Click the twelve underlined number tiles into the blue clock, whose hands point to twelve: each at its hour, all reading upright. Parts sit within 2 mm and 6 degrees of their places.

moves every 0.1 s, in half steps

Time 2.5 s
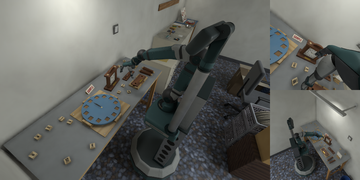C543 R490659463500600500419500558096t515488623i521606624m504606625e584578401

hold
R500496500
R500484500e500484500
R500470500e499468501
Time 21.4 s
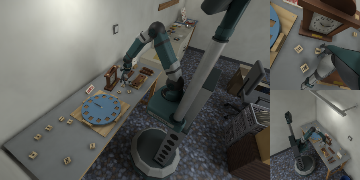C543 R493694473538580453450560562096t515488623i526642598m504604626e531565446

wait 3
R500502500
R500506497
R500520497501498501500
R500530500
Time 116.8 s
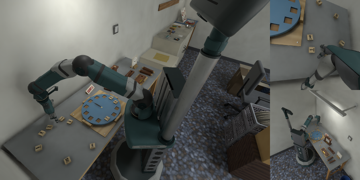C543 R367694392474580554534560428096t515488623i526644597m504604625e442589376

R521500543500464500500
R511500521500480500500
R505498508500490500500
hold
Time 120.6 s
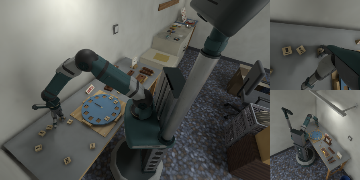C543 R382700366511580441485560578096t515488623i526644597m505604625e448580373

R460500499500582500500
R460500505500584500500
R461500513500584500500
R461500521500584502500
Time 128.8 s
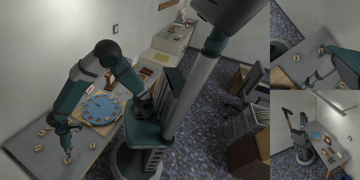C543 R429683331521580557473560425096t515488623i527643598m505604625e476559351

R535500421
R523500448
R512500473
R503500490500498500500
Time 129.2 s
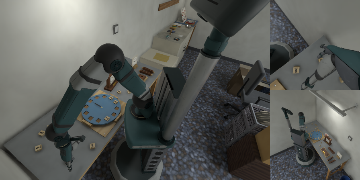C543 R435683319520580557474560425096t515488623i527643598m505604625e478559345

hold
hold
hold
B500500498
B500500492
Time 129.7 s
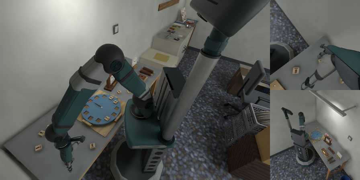C543 R435683319520580557474561425096t515488623i527643598m505604625e478559345

B500500483
B500500474
R500500502 B500500466
B500500459
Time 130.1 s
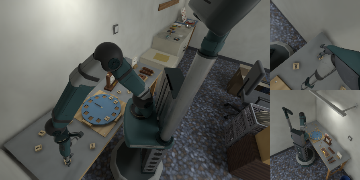C543 R431683326524580556469561427096t515488623i527643598m505604625e476559349

B500500451
R498500502500502500500 B500500444
B500500438
B500500433
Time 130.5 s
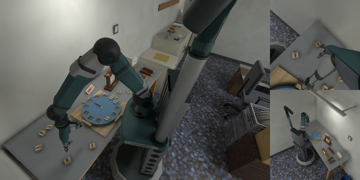C543 R425684344533580551457561433096t515488623i527643598m505604625e473559359

B500500429
B500500425
B500500422
B500500420
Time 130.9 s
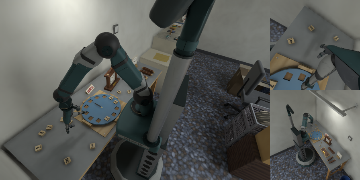C543 R421684368544580542443561445096t515488623i527643598m505604625e472559372

B500500419
B500500419
B500500420
B500500421
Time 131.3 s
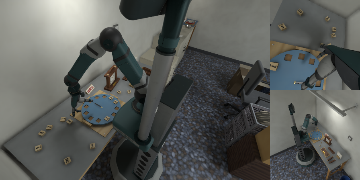C543 R424684395553580530431561461096t515488623i527643598m505604625e474559387

B500500424
B500500428
B500500433
B500500438
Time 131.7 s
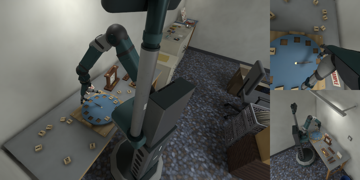C543 R432684419558580517424561477096t515488623i527643598m505604625e479559399

B500500444
B500500451
B500500458
B500500466
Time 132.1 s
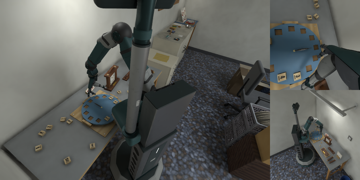C543 R441684433560580508421561489096t515488623i527643598m505604625e484559406

R499500497 B500500474
B500500483
B500500492
B497500502
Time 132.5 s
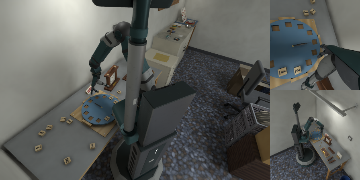C543 R444684438560580505421561494096t515488623i527643598m505604625e486559409

B489500515
B479499530
R500498494502498501500 B469499544
B460498554
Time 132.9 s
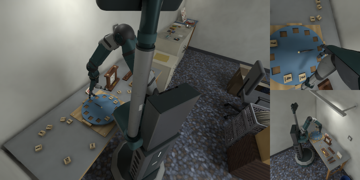C543 R443684423560580510421560487096t515488623i527643598m505604625e487559398

B454497563
B450497569
R501498498500500500500 B447497571
B447497571
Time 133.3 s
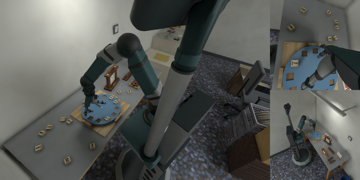C543 R446684386556580522426560471096t515488623i527643598m505604625e495559370

B450497568
B456497561
B462498552
B471498539
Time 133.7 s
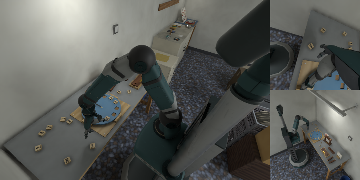C543 R456683352551580532433560457096t515488623i527643598m505604625e506559346

R498502504 B480499526
B491499511
R498502504
R498500504
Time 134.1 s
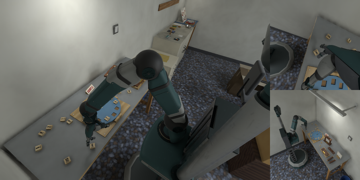C543 R459684345549580535435560454096t515488623i527643598m505604625e510559341

hold
hold
hold
hold
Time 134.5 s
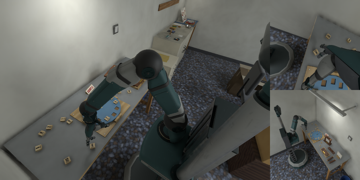C543 R459683345549580535435560454096t515488623i527643598m505604625e510559341

R502500499500504500500 B500500500
R505500496500512500500
R507500489500528500500
R510500481500544500500
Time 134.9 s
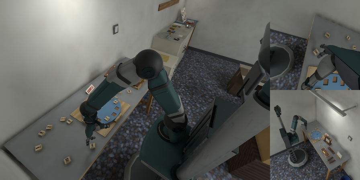C543 R460684343553580529430560461096t515488623i527643598m505604625e510559341

R511500475500558500500
R510500471500568500500
R507504471500566500500
R503510472500560500500
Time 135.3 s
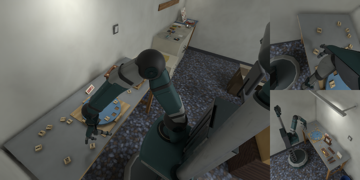C543 R462684336560580502420560498096t515488623i527643598m505604625e512558339

R499524480500544500500
R498536488500526500500
R499532496500512500500
R502522499
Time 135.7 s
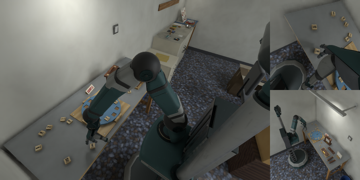C543 R462690333560579488422561516096t515488623i527643598m505604625e508561339

R500510500
hold
hold
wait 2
R501504502
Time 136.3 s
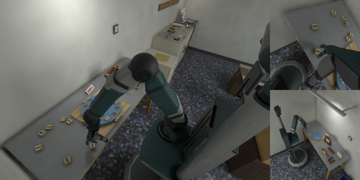C543 R462691333559580488422560516096t515488623i527643598m505604625e507561339

R501508502
R498522501
R498536501500502503500
R498538501
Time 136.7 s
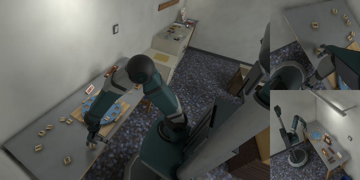C543 R462696333559580487422560517096t515488623i527643598m505604625e504564339

R501530502500498500500
R501518504500490500500
R501506510500478500500
R502500522500458500500
